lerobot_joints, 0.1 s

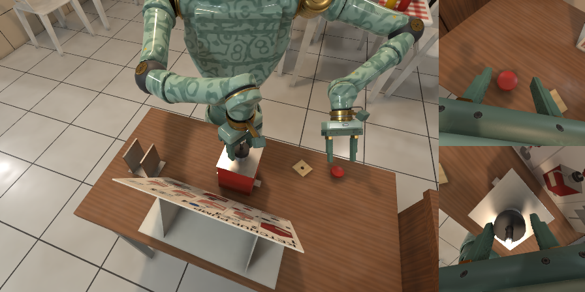R joints 85 4 -66 75 117 -132 -108, 537 13 173, 1 4 -100, 66 -75 -3, 57. L joints 50 76 -72 128 25 -65 -79, 494 343 75, 76 6 -64, 7 -100 0, 62. Torso joints 263. Camera 923 -18 732, -58 -4 -81, -4 100 -2
{"right_j1.pos": 84.9, "right_j2.pos": 3.9, "right_j3.pos": -65.9, "right_j4.pos": 75.4, "right_j5.pos": 117.1, "right_j6.pos": -132.3, "right_j7.pos": -108.1, "right_grip.pos": 52, "left_j1.pos": 50.0, "left_j2.pos": 76.1, "left_j3.pos": -72.2, "left_j4.pos": 128.3, "left_j5.pos": 25.4, "left_j6.pos": -65.1, "left_j7.pos": -78.7, "left_grip.pos": 57, "t1.pos": 263.0}

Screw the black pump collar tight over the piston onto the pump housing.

{"right_j1.pos": 84.9, "right_j2.pos": 4.2, "right_j3.pos": -65.9, "right_j4.pos": 75.7, "right_j5.pos": 117.3, "right_j6.pos": -132.3, "right_j7.pos": -108.0, "right_grip.pos": 38, "left_j1.pos": 50.0, "left_j2.pos": 76.0, "left_j3.pos": -72.2, "left_j4.pos": 128.3, "left_j5.pos": 25.4, "left_j6.pos": -65.2, "left_j7.pos": -78.7, "left_grip.pos": 57, "t1.pos": 263.0}
